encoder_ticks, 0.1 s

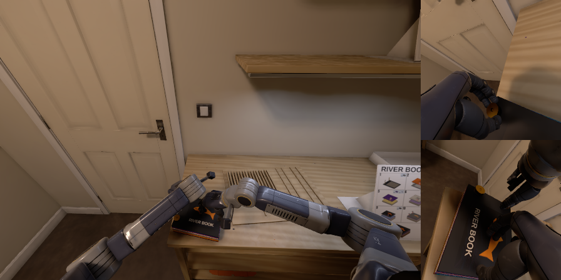R joints 47 62 -98 103 59 -52 2, 441 -50 66, 1 1 -100, 55 84 1, 51, tips 15 14 124, 24 80 126, 6 80 125, -10 40 66, -22 39 59. L joints 10 45 -65 85 3 -102 82, 526 62 69, 0 0 -100, -84 -55 0, 19, tips 15 -30 124, 23 -64 125, 6 -64 125, -10 -40 64, -21 -39 58. Torso joints 607. Base. Camera 120 -12 666, 82 -9 -57, -11 -99 0
2585,2749,930,3222,2721,1460,2071,51,15,14,124,24,80,126,6,80,125,-10,40,66,-22,39,59,2166,2558,1314,3018,2083,892,2983,19,15,-30,124,23,-64,125,6,-64,125,-10,-40,64,-21,-39,58,607,0,0,2048

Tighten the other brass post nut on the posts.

2588,2742,922,3214,2716,1465,2067,50,16,15,124,24,80,126,5,79,126,-10,40,66,-21,39,59,2294,2539,1250,3098,2148,1047,2742,2,17,-48,117,23,-57,122,5,-56,121,-10,-40,61,-20,-40,55,606,0,0,2048
